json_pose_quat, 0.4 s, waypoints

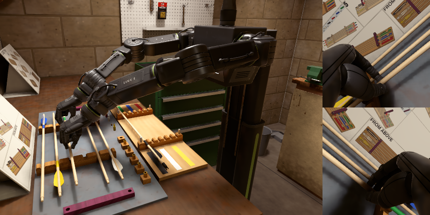R 727 -83 55, 17 0 -99, 99 0 17, 5, tips 12 30 105, 20 47 106, 6 47 105, -9 34 53, -18 33 48. L 727 96 55, 18 0 -98, -98 0 -18, 0, tips 12 -30 105, 13 -47 106, 6 -36 60, -8 -35 53, -18 -33 48. Base. Camera 738 810 445, -40 -84 -36, -91 42 1
{"right": {"position": [0.727, -0.083, 0.055], "rotation": [0.062, 0.705, 0.704, 0.060], "gripper": 0.005, "thumb": [0.012, 0.030, 0.105], "index": [0.020, 0.047, 0.106], "middle": [0.006, 0.047, 0.105], "ring": [-0.009, 0.034, 0.053], "little": [-0.018, 0.033, 0.048]}, "left": {"position": [0.727, 0.096, 0.055], "rotation": [0.065, -0.703, 0.706, -0.064], "gripper": 0.000, "thumb": [0.012, -0.030, 0.105], "index": [0.013, -0.047, 0.106], "middle": [0.006, -0.036, 0.060], "ring": [-0.008, -0.035, 0.053], "little": [-0.018, -0.033, 0.048]}, "base": [0.000, 0.000, 0.000]}

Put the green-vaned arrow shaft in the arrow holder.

{"right": {"position": [0.665, -0.072, 0.094], "rotation": [0.055, 0.703, 0.707, 0.060], "gripper": 0.000, "thumb": [0.013, 0.035, 0.103], "index": [0.020, 0.045, 0.105], "middle": [0.005, 0.045, 0.104]}, "left": {"position": [0.664, 0.108, 0.096], "rotation": [0.059, -0.706, 0.703, -0.060], "thumb": [0.013, -0.034, 0.104], "index": [0.013, -0.043, 0.104], "ring": [-0.008, -0.035, 0.052]}}
